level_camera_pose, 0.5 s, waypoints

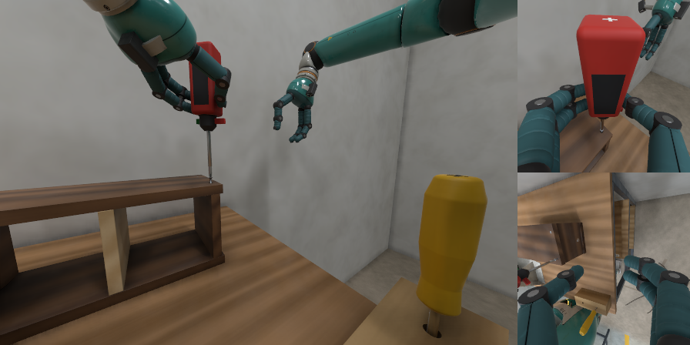R 78 -46 484, -35 91 -22, 76 42 50, 54, tips 0 -36 145, 12 35 147, -12 35 147. L -91 -80 306, 21 40 89, 97 1 -24, 35, tips 0 27 145, 12 -25 145, -12 -25 145. Base. Camera 215, 0 14 99, 100 0 0
R519488371465591478576542550054t500500500i500500500m500500500 L477480326521540589597501476035t500500500i500500500m500500500 B500500500

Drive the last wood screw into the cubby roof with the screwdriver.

R519489371465591478576542550054i500501500 L477484327522542588597501476020t500463481i500528490m500528491
